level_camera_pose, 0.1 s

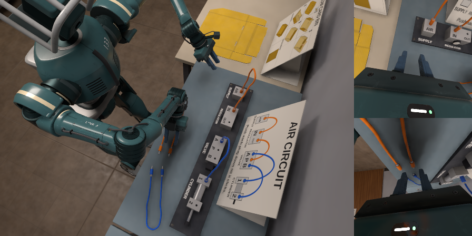R -75 924 342, -16 80 -57, 96 1 -26, 32. L 133 866 697, 55 79 -26, -42 0 -91, 32. Base. Camera 1836, -5 90 44, 100 5 0
R481731335484580443596501474032 L533716424555579474458500409032 B500500500

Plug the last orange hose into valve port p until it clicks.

R481736333483581444596501473032
